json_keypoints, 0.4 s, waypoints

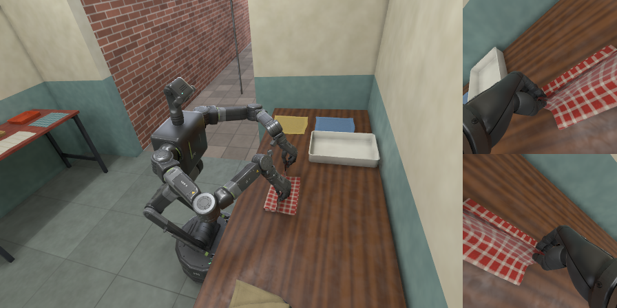R 551 -114 110, -17 5 -98, 99 1 -17, 0, tips 19 40 124, 22 55 126, 3 53 126, -13 48 122, -28 49 109. L 550 118 110, -17 -5 -98, -99 0 17, 0, tips 16 -41 124, 22 -53 127, 4 -49 125, -13 -47 122, -28 -49 109. Base. Camera 709 -959 986, -33 74 -58, 94 31 -13
{"right": {"points": [571.4, -120.1, 228.3, 541.1, -114.2, 111.9, 560.8, -114.0, 108.5], "thumb": [18.6, 40.3, 123.6], "index": [21.8, 55.3, 126.4], "middle": [3.2, 53.0, 125.9], "ring": [-12.7, 47.6, 121.9], "little": [-27.8, 49.3, 109.4]}, "left": {"points": [570.0, 123.7, 227.9, 539.9, 117.6, 111.5, 559.6, 117.6, 108.1], "thumb": [16.2, -40.6, 123.9], "index": [22.4, -53.1, 126.5], "middle": [3.9, -48.9, 124.8], "ring": [-12.9, -47.5, 121.8], "little": [-28.0, -49.0, 109.3]}, "base": [0.0, 0.0, 0.000]}

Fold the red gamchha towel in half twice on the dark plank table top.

{"right": {"points": [544.8, -120.4, 260.8, 517.3, -114.3, 143.8, 537.1, -114.3, 140.8], "thumb": [20.0, 72.5, 106.4], "index": [19.5, 33.9, 116.8], "middle": [4.7, 41.4, 120.0], "ring": [-12.2, 47.9, 121.9], "little": [-27.8, 49.2, 109.4]}, "left": {"points": [543.4, 123.8, 260.7, 516.1, 117.5, 143.5, 535.9, 117.6, 140.6], "thumb": [20.2, -73.4, 106.7], "index": [18.5, -29.3, 115.3], "middle": [4.5, -41.0, 120.0], "ring": [-12.9, -47.4, 121.8], "little": [-27.9, -48.9, 109.4]}}
